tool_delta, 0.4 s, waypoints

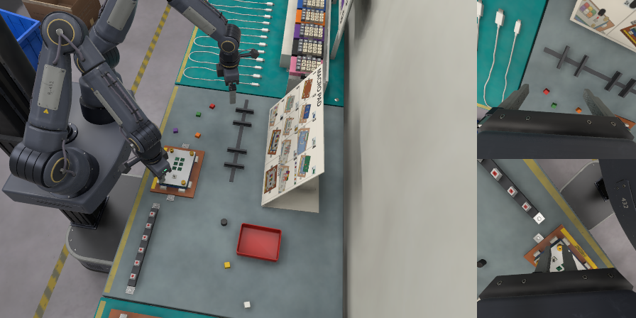R -236 1031 577, 0 100 0, -71 0 70, 21. L -9 985 921, 1 100 -1, 18 -1 -98, 110. Base. Camera 1912, 2 85 53, 100 -2 0

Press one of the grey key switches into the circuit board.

R567454500499500445491 L500501500500500500500 B500500500
